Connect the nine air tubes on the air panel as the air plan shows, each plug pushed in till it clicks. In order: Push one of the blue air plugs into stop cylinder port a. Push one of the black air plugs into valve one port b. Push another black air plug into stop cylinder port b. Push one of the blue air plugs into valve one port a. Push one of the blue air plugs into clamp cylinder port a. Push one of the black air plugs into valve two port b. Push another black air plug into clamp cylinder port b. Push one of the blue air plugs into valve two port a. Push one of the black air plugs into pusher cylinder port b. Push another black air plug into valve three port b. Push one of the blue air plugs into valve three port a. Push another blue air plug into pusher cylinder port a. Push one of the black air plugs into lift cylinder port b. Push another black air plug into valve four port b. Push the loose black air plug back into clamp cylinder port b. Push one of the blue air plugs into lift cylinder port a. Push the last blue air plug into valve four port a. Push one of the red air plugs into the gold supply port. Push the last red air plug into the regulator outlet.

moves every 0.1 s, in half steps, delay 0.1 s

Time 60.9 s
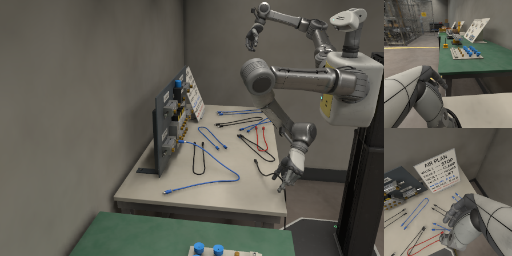C522 R590571755499566425449564557024t515530634i525571635m506570635r489571631e685549763 L579666529444583498496500600050t511495634i516404635m507453581r489457571e556565537

hold
hold
hold
hold
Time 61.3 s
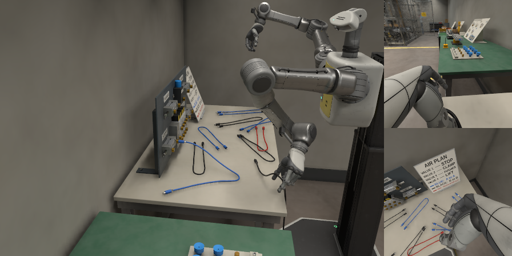C522 R590571755499566425449564557024t515530634i525571635m506570635r489571631e685549763 L579666529444583498496500600050t511495634i516404635m507453581r489457571e556565537

hold
hold
Lt500499500
hold
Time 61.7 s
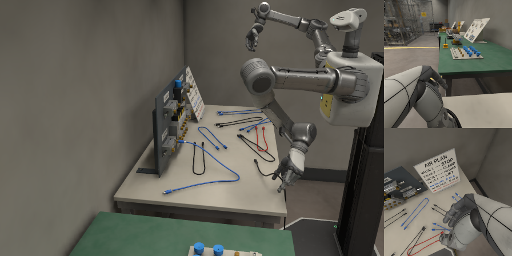C522 R590571755499566425449564557024t515530634i525571635m506570635r489571631e685549763 L579666529444583498496500600050t511495634i516404635m507453581r489457571e556565537

hold
hold
hold
hold
